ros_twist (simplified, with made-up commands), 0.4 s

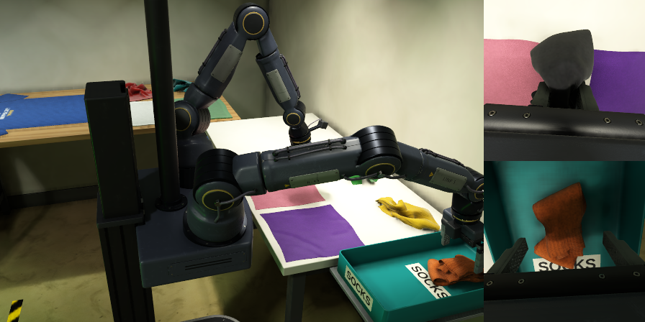R 694 -306 853, 17 0 -98, 0 -100 0, 110. L 457 150 906, 30 0 -95, 0 -100 0, 30. Base. Camera -120 -1005 1568, 25 86 -44, 96 -28 1

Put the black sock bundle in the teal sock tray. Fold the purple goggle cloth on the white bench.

right_twist: {linear: {x: -0.001, y: -0.001, z: 0.020}, angular: {x: 0.00, y: 0.00, z: 0.00}}
right_gripper: {position: 0.110}
left_twist: {linear: {x: 0.000, y: 0.000, z: 0.000}, angular: {x: 0.00, y: 0.00, z: 0.00}}
left_gripper: {position: 0.030}
cmd_vel: {linear: {x: 0.000, y: 0.000}, angular: {z: 0.000}}
